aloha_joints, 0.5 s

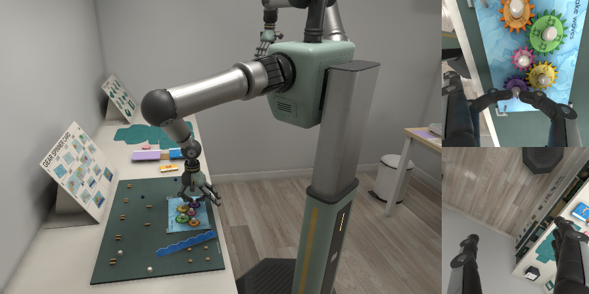R joints -33 147 29 79 -81 48 24, 557 -404 487, 0 0 -100, 0 100 0, 126, tips 0 -75 145, 23 74 147, 0 74 147, -23 74 147. L joints 60 81 -105 125 -54 -26 -9, 268 369 32, -2 -2 -100, 70 71 -3, 9, tips 0 15 128, 23 -96 135, 0 -12 130, -23 -95 135. Torso joints 830. Base. Camera -521 987 744, 65 -63 -42, -69 -72 1
[1.052, 1.419, -1.836, 2.188, -0.935, -0.457, -0.162, 0.07, 0.000, 0.015, 0.128, 0.023, -0.096, 0.135, 0.000, -0.012, 0.130, -0.023, -0.095, 0.135, -0.572, 2.562, 0.503, 1.373, -1.408, 0.833, 0.415, 1.00, 0.000, -0.075, 0.145, 0.023, 0.074, 0.147, 0.000, 0.074, 0.147, -0.023, 0.074, 0.147, 0.830, 0.000, 0.000, 0.000]

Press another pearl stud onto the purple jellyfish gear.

[1.123, 1.403, -1.934, 2.169, -0.900, -0.454, -0.170, 0.00, 0.000, 0.012, 0.128, 0.023, -0.099, 0.132, 0.000, -0.006, 0.128, -0.023, -0.095, 0.135, -0.574, 2.567, 0.502, 1.366, -1.409, 0.838, 0.411, 1.00, 0.000, -0.075, 0.145, 0.023, 0.074, 0.147, 0.000, 0.074, 0.147, -0.023, 0.074, 0.147, 0.829, 0.000, 0.000, 0.000]
